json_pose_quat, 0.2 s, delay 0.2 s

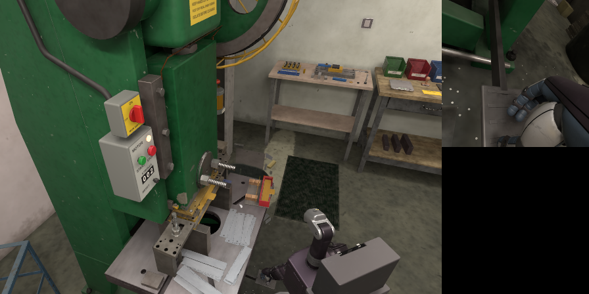R 389 -42 153, -8 2 -100, 98 16 -8, 26, tips 12 21 105, 20 59 105, 5 60 104, -8 34 55, -18 33 50. Base. Camera -434 581 1866, 76 -30 -57, -37 -93 0
{"arm": {"position": [0.389, -0.042, 0.153], "rotation": [0.036, -0.649, -0.760, 0.021], "gripper": 0.026, "thumb": [0.012, 0.021, 0.105], "index": [0.020, 0.059, 0.105], "middle": [0.005, 0.060, 0.104], "ring": [-0.008, 0.034, 0.055], "little": [-0.018, 0.033, 0.050]}, "base": [0.000, 0.000, 0.000]}

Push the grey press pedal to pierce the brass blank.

{"arm": {"position": [0.408, -0.067, 0.251], "rotation": [0.009, -0.621, -0.784, 0.006], "gripper": 0.031, "thumb": [0.012, 0.020, 0.105], "index": [0.020, 0.062, 0.106], "middle": [0.005, 0.061, 0.106]}}
